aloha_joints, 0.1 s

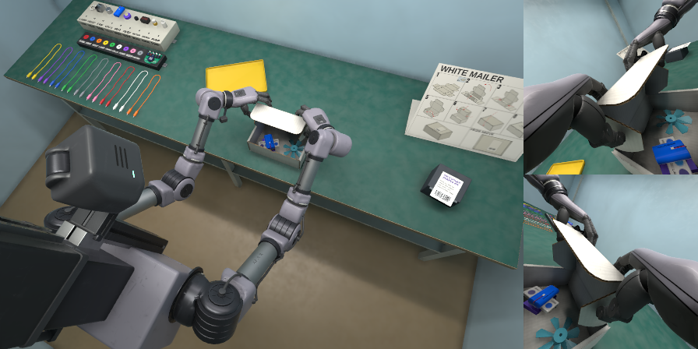R joints 44 7 79 51 -76 -34, 702 -169 188, 23 40 -89, 66 60 44, 59, tips 15 10 124, 24 84 125, 5 83 125, -11 40 66, -27 38 59. L joints 45 -14 76 31 -72 -32, 703 5 187, 23 -40 -89, -66 61 -44, 58, tips 15 -10 124, 24 -84 125, 5 -83 126, -11 -40 66, -27 -38 59. Torso joints 470. Base. Camera 150 -356 1109, 31 24 -92, 42 -90 -10
[0.781, -0.248, 1.320, 0.538, -1.257, -0.567, 0.61, 0.015, -0.010, 0.124, 0.024, -0.084, 0.125, 0.005, -0.083, 0.126, -0.011, -0.040, 0.066, -0.027, -0.038, 0.059, 0.767, 0.119, 1.380, 0.897, -1.333, -0.594, 0.61, 0.015, 0.010, 0.124, 0.024, 0.084, 0.125, 0.005, 0.083, 0.125, -0.011, 0.040, 0.066, -0.027, 0.038, 0.059, 0.470, 0.000, 0.000, 0.000]

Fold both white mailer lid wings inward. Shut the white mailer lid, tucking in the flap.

[0.668, -0.214, 1.427, 0.699, -1.233, -0.737, 0.59, 0.016, -0.011, 0.124, 0.024, -0.083, 0.125, 0.005, -0.082, 0.125, -0.011, -0.040, 0.066, -0.027, -0.038, 0.059, 0.660, 0.180, 1.451, 1.090, -1.279, -0.750, 0.60, 0.016, 0.011, 0.125, 0.024, 0.083, 0.126, 0.005, 0.083, 0.125, -0.011, 0.040, 0.066, -0.027, 0.038, 0.059, 0.470, 0.000, 0.000, 0.000]
